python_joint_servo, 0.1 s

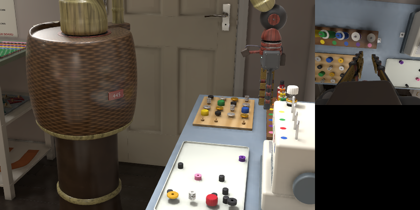R joints -37 38 36 73 0 33 -5, 536 378 131, 0 0 -100, 66 -75 0, 29. Torso joints 363. Base. Camera 1300 -800 608, -70 63 -34, 67 74 -1
arm.servo_j([-0.641, 0.656, 0.625, 1.280, 0.005, 0.572, -0.079])
arm.gripper.move(0.029)
torso.move(0.363)
base.move(0.000, 0.000, 0.000)

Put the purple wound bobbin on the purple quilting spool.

arm.servo_j([-0.573, 0.621, 0.671, 1.342, -0.013, 0.498, -0.175])
